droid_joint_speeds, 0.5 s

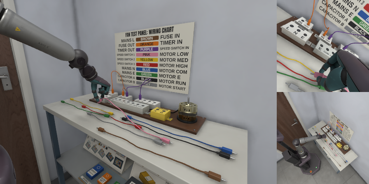R joints -28 9 -31 110 22 26 -15, 533 33 87, 0 9 -100, 100 -1 0, 1, tips 15 35 124, 16 57 125, 7 44 63, -10 42 56, -22 41 51. Torso joints 536. Base. Camera 107 -543 302, 77 59 -25, 60 -80 0

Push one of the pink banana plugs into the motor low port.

[-0.58, 0.62, -0.50, -0.62, -0.96, 0.37, 0.66, 1.00, 0.000, 0.000, 0.000, 0.000, 0.000, 0.000, 0.000, 0.000, 0.000, 0.000, 0.000, 0.000, 0.000, 0.000, 0.000, -0.001, 0.000, 0.000, 0.000]
